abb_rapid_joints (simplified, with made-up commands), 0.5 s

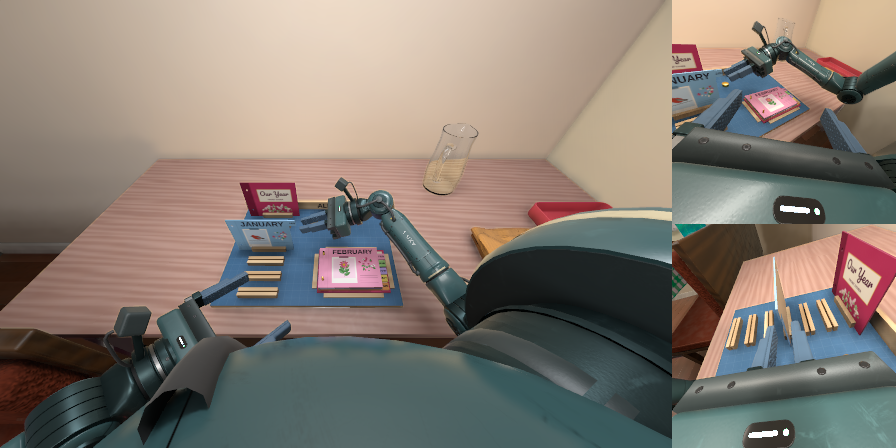R joints 12 22 -4 94 -96 67 -64, 511 -150 888, 42 84 -34, 90 -45 0, 21. L joints 18 55 -56 142 -136 19 1, 295 3 983, 32 -93 -20, -95 -33 1, 110. Torso joints 403. Base. Head -27 46. Camera 101 -36 1331, 62 -31 -72, -45 -89 0
T_ROB_R: MoveAbsJ [12.1,22.1,-3.8,94.3,-96.5,66.8,-63.6], v10, fine, tool0;
T_ROB_R: g_MoveTo 20.5;
T_ROB_L: MoveAbsJ [18.2,55.2,-56.3,141.7,-136.2,19.1,0.8], v10, fine, tool0;
T_ROB_L: g_MoveTo 110.0;
Set_torso [402.8];
Set_base [0.0,0.0,0.0];
Set_head [-26.7,46.4];

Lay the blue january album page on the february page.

T_ROB_R: MoveAbsJ [13.8,19.9,-6.4,92.1,-98.5,64.9,-63.7], v50, fine, tool0;
Set_base [-0.1,0.0,0.0];
Set_head [-26.6,46.4];
